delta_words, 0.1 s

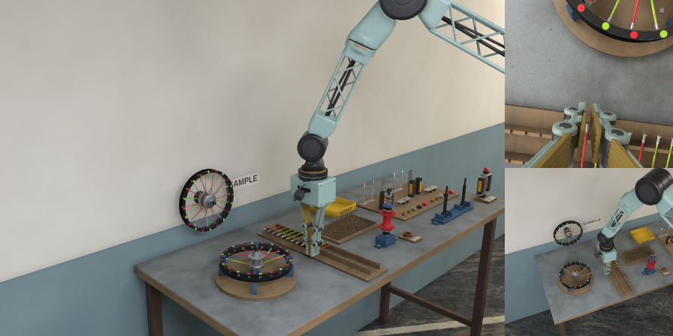R 187 688 1463, 3 100 2, -67 0 74, 5. Base. Camera 733, 0 28 96, 100 0 0

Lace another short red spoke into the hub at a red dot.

R left 16 up 17 near 11 tipaway 0 close 5
